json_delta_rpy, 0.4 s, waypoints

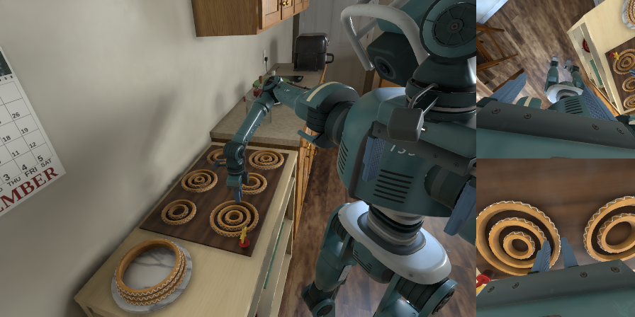R 255 -425 45, -1 1 -100, -62 -79 0, 22. L 245 154 470, 0 0 -100, 0 -100 0, 110. Base. Camera 552 310 715, -33 -78 -53, -90 43 -7

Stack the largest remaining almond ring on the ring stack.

{"right": {"position": {"x": -0.4, "y": -2.3, "z": -27.3}, "rotation": {"roll": -0.5, "pitch": 0.1, "yaw": 0.5}}, "left": {"position": {"x": 0.1, "y": -0.1, "z": 0.0}}}
